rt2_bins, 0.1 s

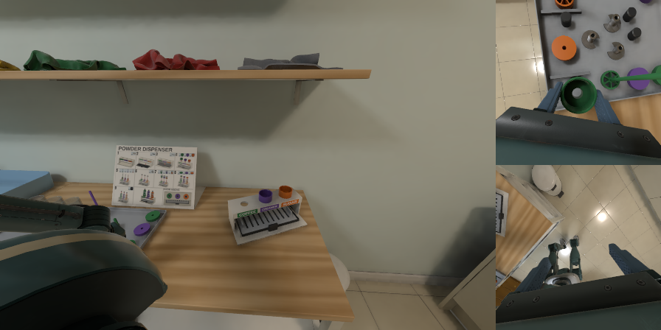R 404 -255 497, 0 0 -100, 0 -100 0, 110. L 122 588 77, -7 41 -91, 98 18 1, 57. Base. Head 34 27. Camera 105 51 553, 74 50 -45, 56 -83 0

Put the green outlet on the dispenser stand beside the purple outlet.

0 128 128 128 128 128 128 0 139 123 131 128 128 120 131 128 128 128 128 128
